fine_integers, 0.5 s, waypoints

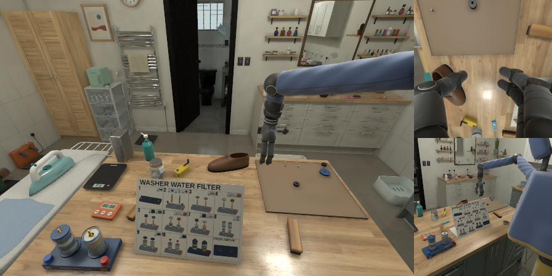R 804 -493 229, 0 1 -100, -91 41 0, 66, tips 0 -45 177, 15 44 178, -15 44 178. Base. Camera 145 -31 780, 83 -22 -51, -25 -97 0
80357,-49304,22871,-16995,26351,100,6638,0,-4509,17653,1517,4352,17788,-1517,4406,17840,0,0,0

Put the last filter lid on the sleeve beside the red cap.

80510,-67074,17409,-16983,26374,-17,6690,0,-4534,17655,1517,4433,17792,-1517,4474,17843,0,5,0
